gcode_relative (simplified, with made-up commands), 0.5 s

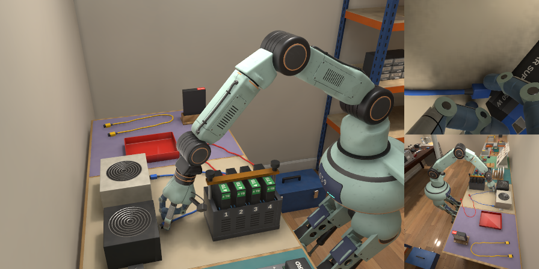R 620 100 13, 31 2 -95, 95 4 31, 36, tips 0 28 103, 21 12 147, -21 12 146. Base. Camera 688 898 757, -18 -85 -49, -98 22 -2

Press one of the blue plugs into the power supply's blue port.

G91 G1 X-0.1 Y-1.4 Z-1.7 A-0.1 B0.4 C6.7 S35.5
